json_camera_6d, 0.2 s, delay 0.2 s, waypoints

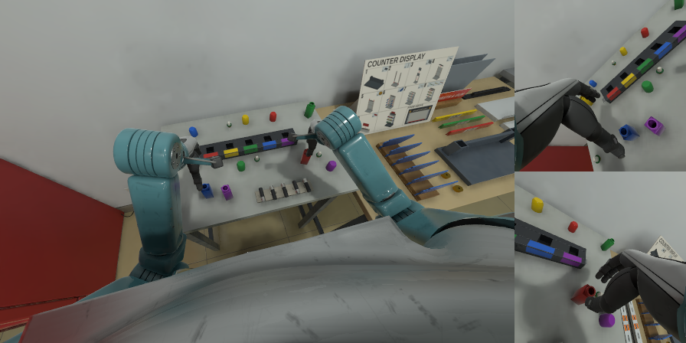R 177 -84 578, 0 50 87, 25 -84 48, 42, tips 15 18 124, 21 75 125, 4 77 125. L -163 -10 471, 1 54 84, 25 82 -52, 96, tips 15 12 123, 21 -106 124, 4 -106 125. Base. Camera 551, 0 -50 -87
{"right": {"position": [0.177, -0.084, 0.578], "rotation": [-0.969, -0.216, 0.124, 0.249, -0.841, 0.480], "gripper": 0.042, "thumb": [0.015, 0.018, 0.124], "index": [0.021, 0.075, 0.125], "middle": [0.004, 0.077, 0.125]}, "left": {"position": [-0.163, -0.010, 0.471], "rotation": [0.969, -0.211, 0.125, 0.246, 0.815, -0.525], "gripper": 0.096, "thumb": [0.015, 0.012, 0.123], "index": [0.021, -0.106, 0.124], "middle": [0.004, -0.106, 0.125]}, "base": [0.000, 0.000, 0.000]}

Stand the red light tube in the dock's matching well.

{"right": {"position": [0.177, -0.082, 0.580], "rotation": [-0.968, -0.217, 0.129, 0.252, -0.839, 0.482], "gripper": 0.044, "thumb": [0.015, 0.017, 0.124], "index": [0.021, 0.077, 0.125], "middle": [0.004, 0.077, 0.125]}, "left": {"position": [-0.163, -0.010, 0.471], "rotation": [0.969, -0.213, 0.124, 0.246, 0.819, -0.518], "gripper": 0.096, "thumb": [0.015, 0.012, 0.123], "index": [0.021, -0.106, 0.124], "middle": [0.004, -0.106, 0.125]}, "base": [0.000, 0.000, 0.000]}
